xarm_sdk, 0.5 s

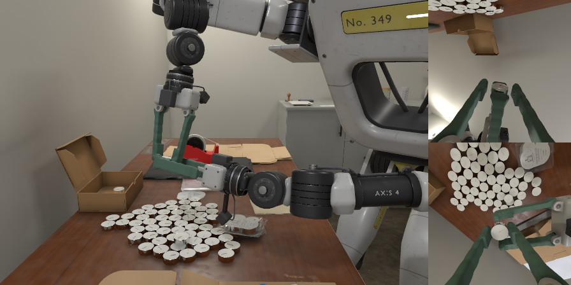R 558 -296 228, 25 0 -97, -32 94 -8, 36. L 558 -289 216, 33 -94 9, 91 34 23, 54. Camera 972 341 439, -64 -73 -23, -75 66 -1
right.set_servo_cartesian([558.3, -296.4, 227.5, -175.1, 13.4, -159.8])
right.set_gripper_position(244)
left.set_servo_cartesian([557.8, -289.2, 216.5, 69.5, 75.6, -0.8])
left.set_gripper_position(368)

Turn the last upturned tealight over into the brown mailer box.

right.set_servo_cartesian([563.9, -334.0, 222.6, -176.0, 12.9, -163.3])
right.set_gripper_position(204)
left.set_servo_cartesian([544.3, -248.3, 213.0, 69.6, 75.6, -0.6])
